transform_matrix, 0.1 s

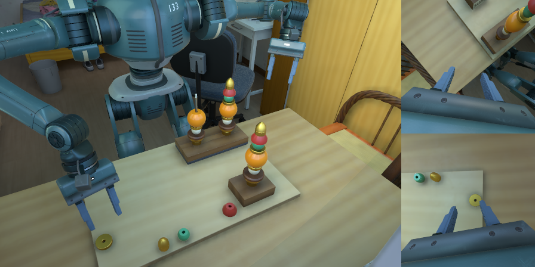R 522 -285 868, 34 7 -94, 22 -98 0, 52. L 306 357 968, 27 -32 -91, -77 -64 0, 60. Base. Camera 958 -255 1404, -71 34 -62, 44 90 0
right matrix: 0.916 0.220 0.336 0.522 0.208 -0.975 0.073 -0.285 0.344 0.003 -0.939 0.868; gripper: 0.052
left matrix: 0.581 -0.768 0.270 0.306 -0.696 -0.641 -0.325 0.357 0.422 0.001 -0.907 0.968; gripper: 0.060
base: 0.000 0.000 0.000

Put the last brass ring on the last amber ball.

right matrix: 0.927 0.160 0.340 0.534 0.152 -0.987 0.052 -0.302 0.344 0.003 -0.939 0.863
left matrix: 0.581 -0.768 0.270 0.306 -0.696 -0.641 -0.325 0.357 0.422 0.001 -0.907 0.969
